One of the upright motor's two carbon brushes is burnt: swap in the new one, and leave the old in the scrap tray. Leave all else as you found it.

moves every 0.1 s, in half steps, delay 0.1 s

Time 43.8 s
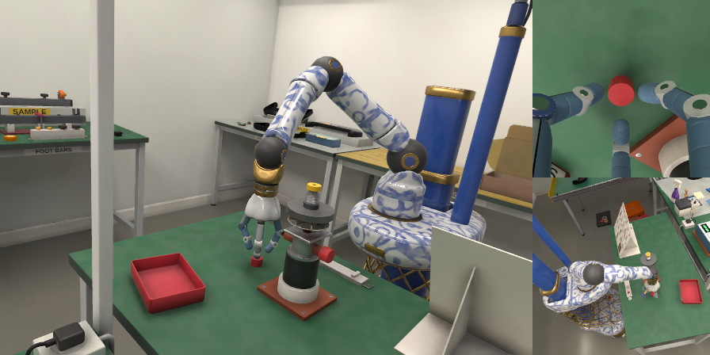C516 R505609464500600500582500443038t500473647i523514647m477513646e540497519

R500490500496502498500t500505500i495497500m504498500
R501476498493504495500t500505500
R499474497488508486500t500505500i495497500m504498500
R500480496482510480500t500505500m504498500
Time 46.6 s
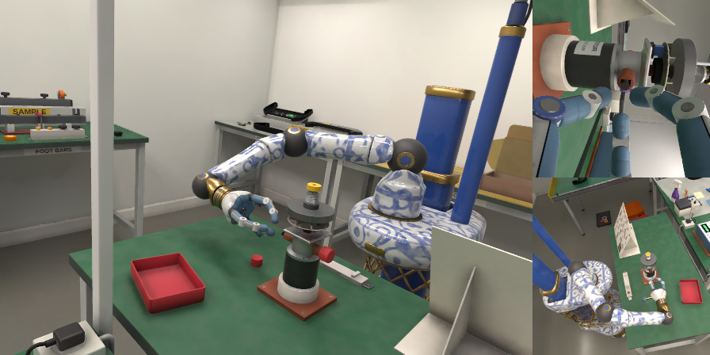C516 R509589453571507430471412462021t500481646i516509647m484509646e526551539

R504500495496500490500
hold
hold
hold
R511500489
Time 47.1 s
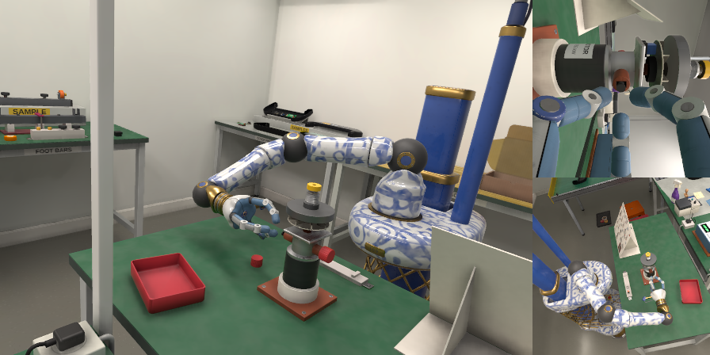C516 R510589452571500430465413464021t500481646i516509647m484509646e526555538

R521500481
R522500479
R521500481
R518500482e502504505
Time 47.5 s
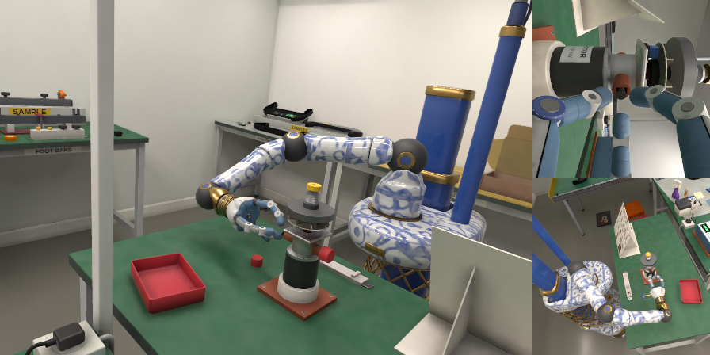C516 R513589449571500430465413464021t500481646i516509647m484509646e526555539

R515500485
R510500491
hold
hold
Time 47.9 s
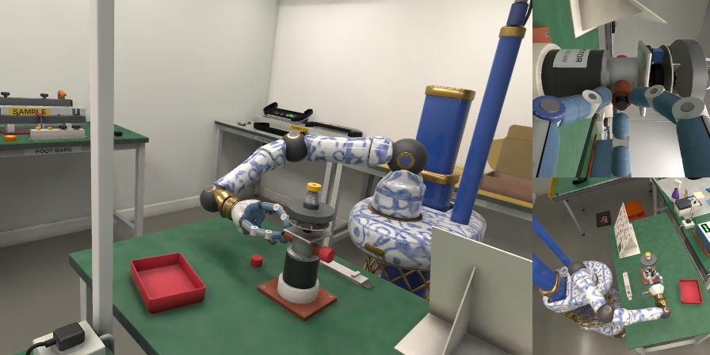C516 R516589445571500430465413464021t500481646i516509647m484509646e527555539

hold
R500500500t500504500i495497500m504498500
hold
Rt500504500i495497500m504498500
Rt500504500i495497499m504498500
